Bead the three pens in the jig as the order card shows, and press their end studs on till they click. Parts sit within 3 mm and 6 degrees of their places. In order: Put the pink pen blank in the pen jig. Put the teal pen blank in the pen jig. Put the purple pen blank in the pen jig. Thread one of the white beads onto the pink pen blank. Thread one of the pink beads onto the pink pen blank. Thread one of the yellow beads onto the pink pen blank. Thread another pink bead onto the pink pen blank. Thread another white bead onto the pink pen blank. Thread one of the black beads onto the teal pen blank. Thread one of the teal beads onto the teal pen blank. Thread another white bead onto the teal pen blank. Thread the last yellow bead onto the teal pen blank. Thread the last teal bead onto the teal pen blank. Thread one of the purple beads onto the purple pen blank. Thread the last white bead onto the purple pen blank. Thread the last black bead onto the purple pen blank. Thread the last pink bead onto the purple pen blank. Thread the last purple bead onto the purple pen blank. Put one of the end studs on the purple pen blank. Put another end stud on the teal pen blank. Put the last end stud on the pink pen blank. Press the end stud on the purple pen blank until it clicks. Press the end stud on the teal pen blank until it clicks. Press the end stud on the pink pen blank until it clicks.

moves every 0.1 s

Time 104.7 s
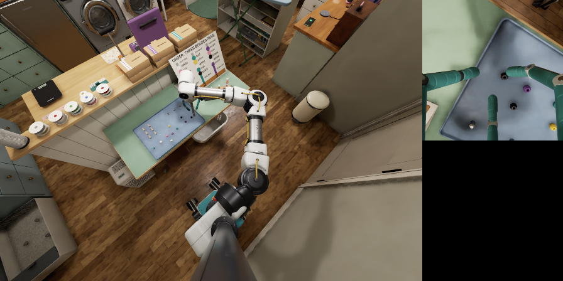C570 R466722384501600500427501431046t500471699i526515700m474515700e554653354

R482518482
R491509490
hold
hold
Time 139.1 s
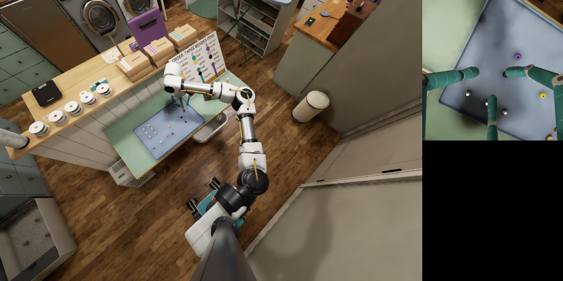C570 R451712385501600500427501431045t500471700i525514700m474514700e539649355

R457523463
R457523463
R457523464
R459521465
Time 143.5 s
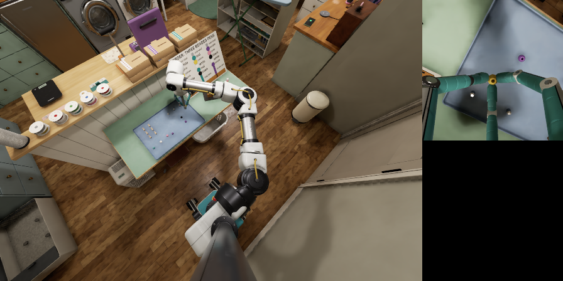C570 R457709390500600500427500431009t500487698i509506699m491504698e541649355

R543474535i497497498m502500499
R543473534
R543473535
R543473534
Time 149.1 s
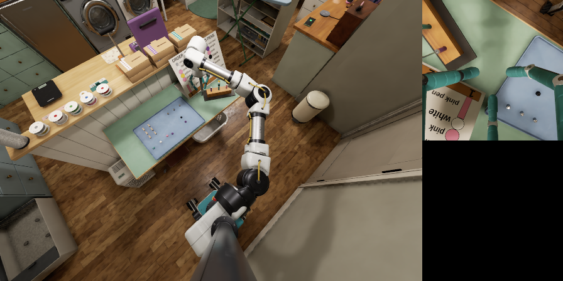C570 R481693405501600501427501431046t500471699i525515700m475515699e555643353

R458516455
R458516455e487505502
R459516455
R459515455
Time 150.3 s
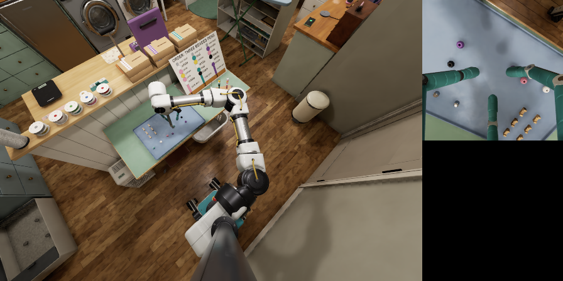C570 R436712356500600500427500431046t500471699i525515700m475515699e529648354

R459516455
R459516455
R458516456e460507489
R458516456e459506487
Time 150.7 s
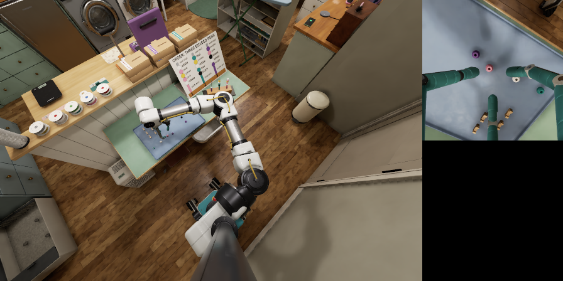C570 R421719340501600500427500431046t500471699i525515700m475515699e514652351

R459516456
R461516457
R464514460
R472510469
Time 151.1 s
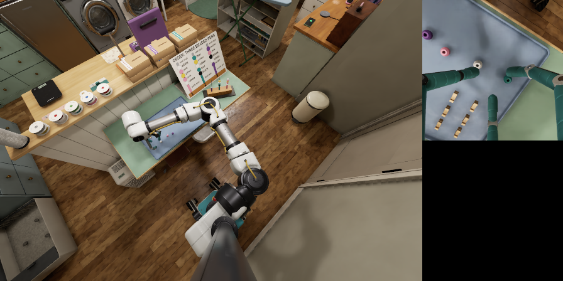C569 R409724327501600500427501431046t500471699i525515700m475515699e499654344

R480506478
R490503488
hold
hold
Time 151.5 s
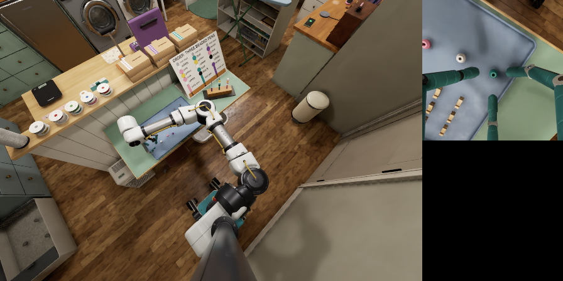C569 R404726321500600500427500431046t500471699i525515700m475515699e493656342

R500499499
hold
R500500498t500502500i498498500m501499500
R500506498t500508500i493496500m506496500
R500512498t500511500i490494500m509494500
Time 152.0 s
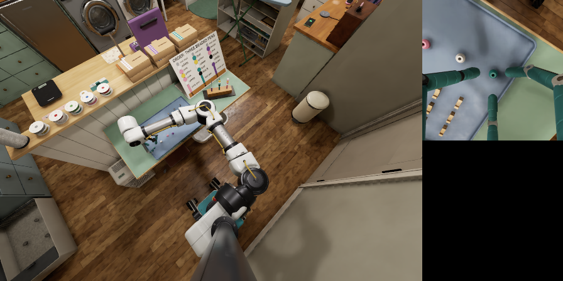C569 R404727321500600500427500431041t500473699i523513700m477514699e493656342

R500517498t500501500i497498499m502499500e500507499
R500517498t500505499i492496498m507496499
R500513498t500503500i498499500m502499500
R500509498t500503500i497498500m503498500
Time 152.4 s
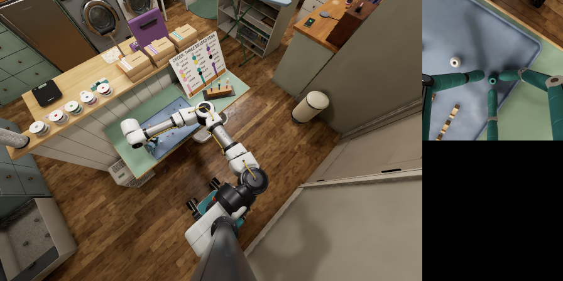C569 R403733321500600500427500431023t500481699i514508698m484509699e493659342

R500505499t500504499i495497499m505497499
Rt500500501i500499500m500500501
Rt500504499i495497499m505497499
R500499499t500504499i496498499m504498499
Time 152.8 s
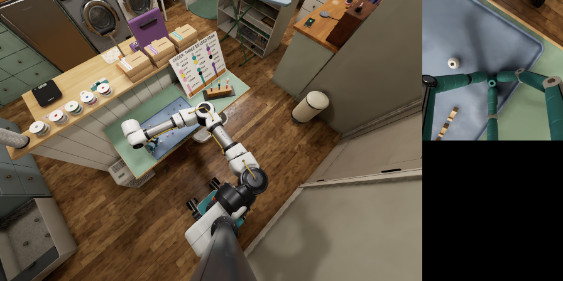C569 R403735321500600500427500431018t500484699i512507698m486508699e493660342

Ri497498499
Rt500497502i505503502m496502502
Rt500497501i502501501m499501501
Rt500502500i495498499m504498499
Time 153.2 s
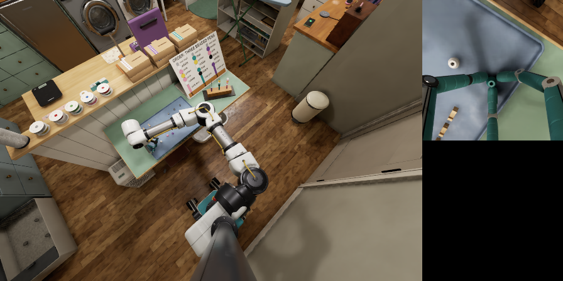C569 R403735321500600500427500431017t500485699i512507699m487507699e493660341

R500500499t500504499i493496498m506497498
hold
Rt500504499
R500498498m504497499
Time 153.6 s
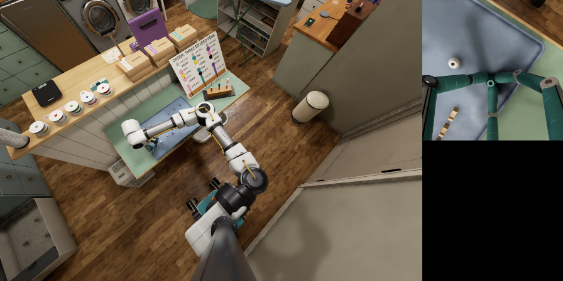C569 R403735321500600500427500431012t500486699i509505698m489506698e493660341

R500496499
R501488500i496498499
R504480503
R513474512
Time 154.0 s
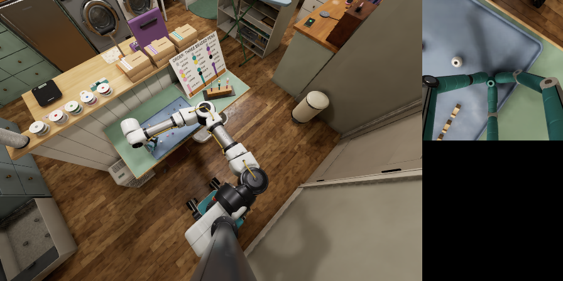C569 R404731322500600500427500431012t500486699i509505698m489506698e494658342

R524473523
R534475535
R540478541e542488519
R543480543
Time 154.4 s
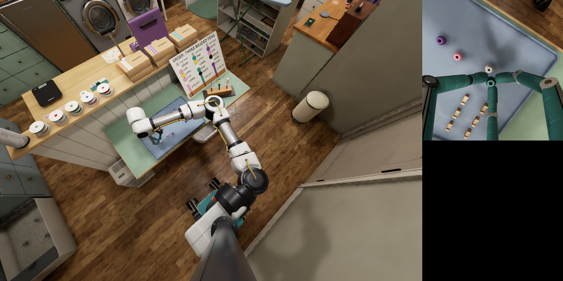C569 R413723331500600500427500431012t500486699i509505698m489506698e506654348

R543481543
R543480543
R542481543
R542480543e541491508
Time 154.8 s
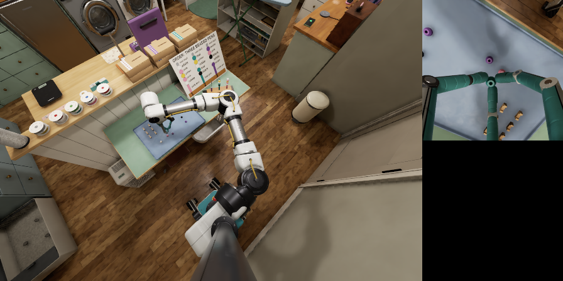C569 R430716350499600500427500431012t500486699i509505698m489506698e522651353

R543481543e539491506
R543480543e538492504
R543480543e536494502
R542480543e532495501
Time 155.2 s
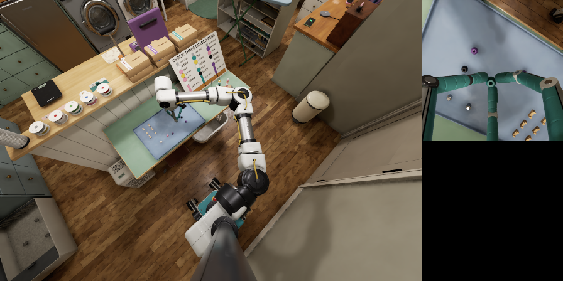C570 R445709366500600500427500431012t500486699i509505698m489506698e537648355

R542481543e530495500
R542481543e528496499
R543480543e527494498
R543480543
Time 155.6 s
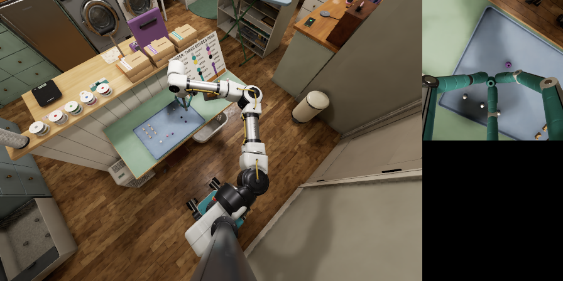C570 R460702383499600500427499431012t500486699i509505698m489506698e547646355

R543481543
R542481543
R543480543
R542480542
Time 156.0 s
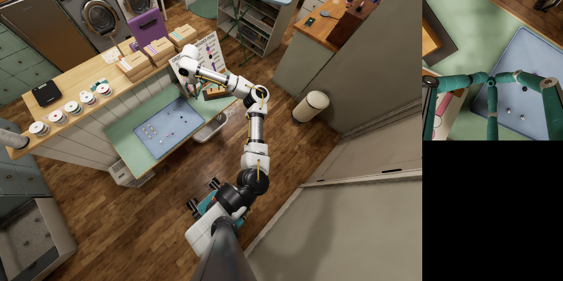C570 R474697397500600500427499431012t500486699i509505698m489506698e554644354

R543480543e506492498
R542482543
R543484543
R542489542
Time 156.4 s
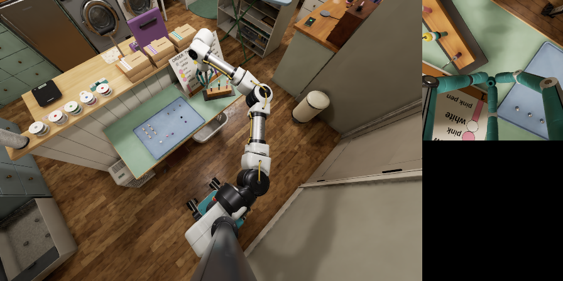C570 R492689416500600499427499431012t500486699i509505698m489506698e555641353

R541494541
R539498539
R537500536
R529501528
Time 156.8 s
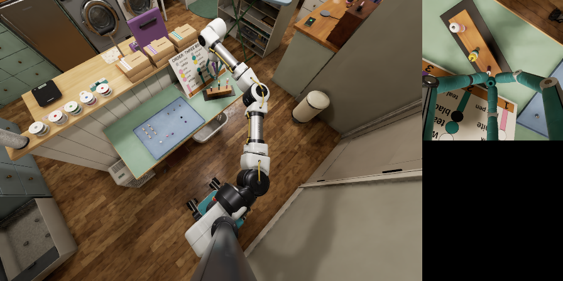C570 R506688431499600499427499431012t500486699i509505698m489506698e550640353

R521501519
R511500509
hold
hold
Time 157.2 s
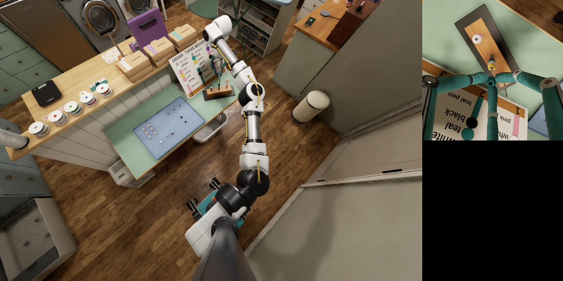C570 R512689437500600500427499431012t500486699i509505698m489506698e546639353

hold
hold
hold
hold
R500498496e496497499
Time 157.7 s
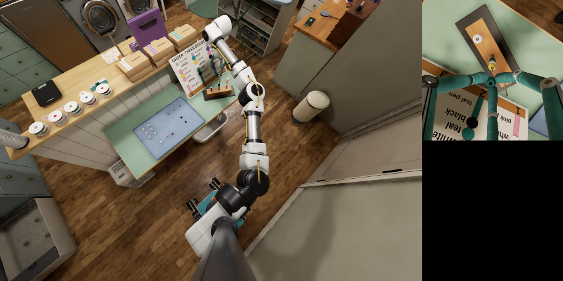C570 R511689437500600500427500431012t500486699i509505698m489506698e546639353

hold
hold
hold
hold
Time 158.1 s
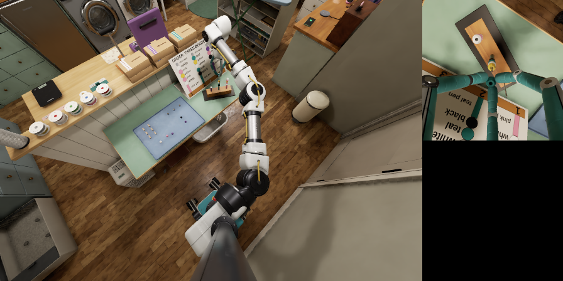C570 R511689437500600500427500431012t500486699i509505698m489506698e546638353

R501505496
R502511495
R503516495
R503516496
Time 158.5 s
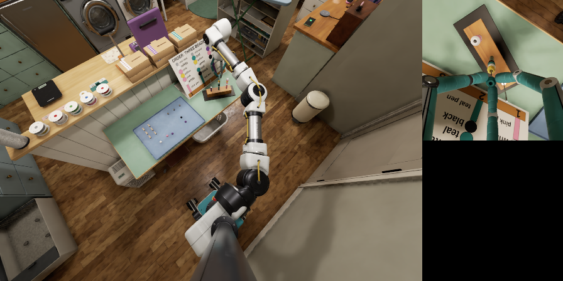C570 R512692437500600500427500431012t500486699i509505698m489506698e549640354

R501514496
R500512497t500503499i495498498m505498498
R500513497
R500513497
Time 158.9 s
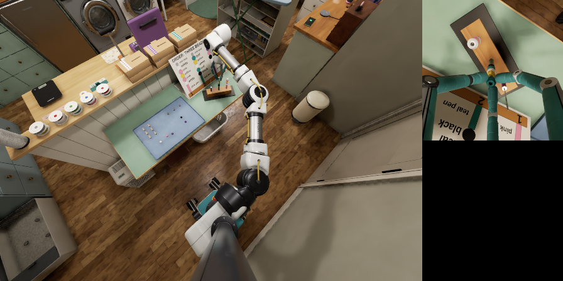C570 R512698437500600500427500431012t500486699i509505698m490506698e551643354

R500509497
hold
hold
hold
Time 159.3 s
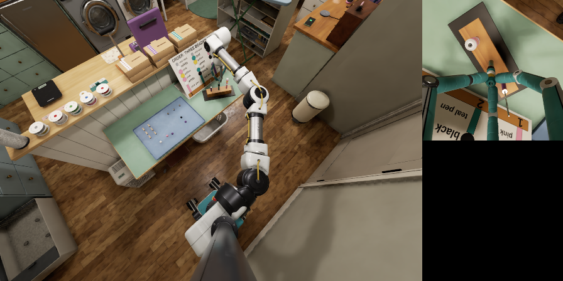C570 R512701437500600500427500431012t500486699i509505698m490506698e552645354

Rt500502500i497498499m503498499
R500497498t500501500i499499500m501499500
Rt500499500i501500500m499500500
Ri501501500m499501500
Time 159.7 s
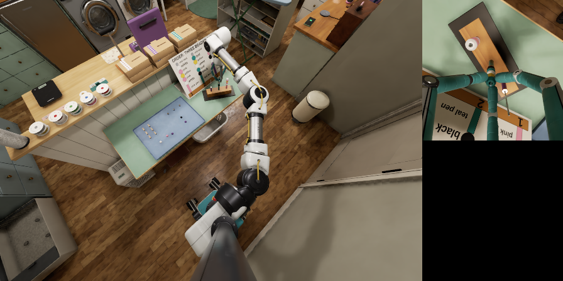C570 R512701437500600500427500431013t500485699i510505699m489507699e552644354

Rt500498500i502501500m498501500
Rt500497500i502502500m498502500
Rt500494500i506504500m495503500
Rt500489500i512507500m489506500
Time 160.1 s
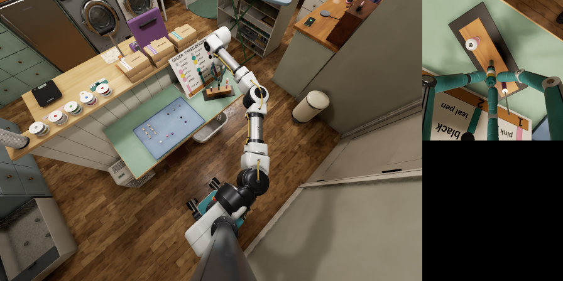C570 R512701437500600500427500431018t500482699i512507699m487508699e552644354

Rt500490501i512507501m489506501
R500497497
R500489497i504502501m496502501
R499479496t500499500
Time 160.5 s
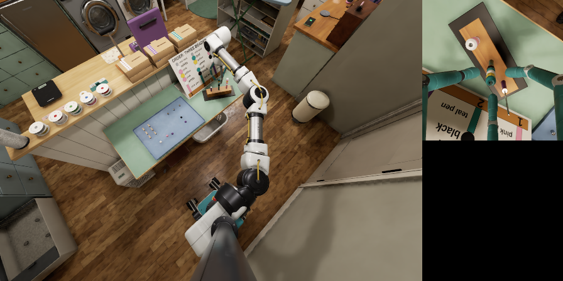C570 R512700437500600500427500431044t500472700i524514700m476514700e552644354

R495467492
R488461485
R476470472e504490498
R465485461e511498498
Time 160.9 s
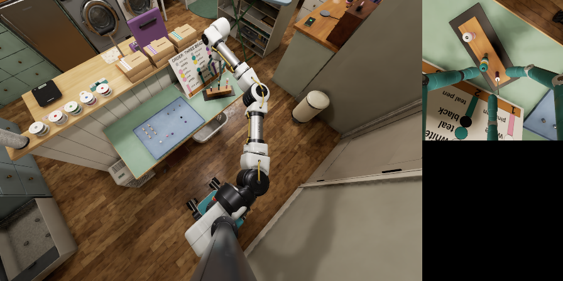C570 R508688432500600500427500431045t500471700i525514700m475515700e552640353

R460500454e513505499
R458508453e509510500
R460517454e507511500
R461523457e503512501
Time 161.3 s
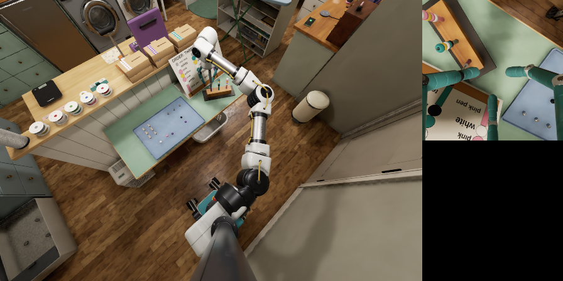C570 R493691416501600501427501431045t500471700i525514700m475515700e557642353

R463527459e501512501
R463530459
R464530459
R464531459
